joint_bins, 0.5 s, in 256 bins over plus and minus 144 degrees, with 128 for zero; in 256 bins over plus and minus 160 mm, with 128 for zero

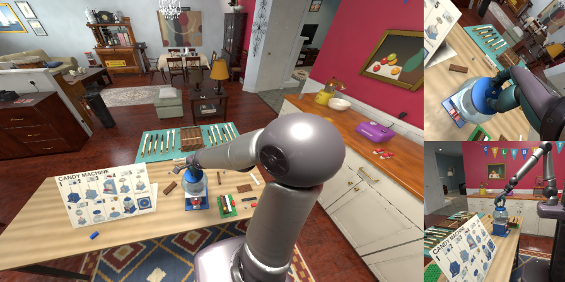R joints 3 12 22 124 -31 9 29, 467 144 262, 0 0 -100, 96 29 0, 26, tips 15 25 125, 24 65 125, 6 67 125, -10 43 56, -22 41 51. Torso joints 755. Base. Camera 24 138 853, 73 -15 -66, -20 -98 0

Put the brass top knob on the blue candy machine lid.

128 128 128 128 128 128 128 110 128 123 128 128 135 128 128 134 128 128 126 134 128 127 132 128 128 128 128
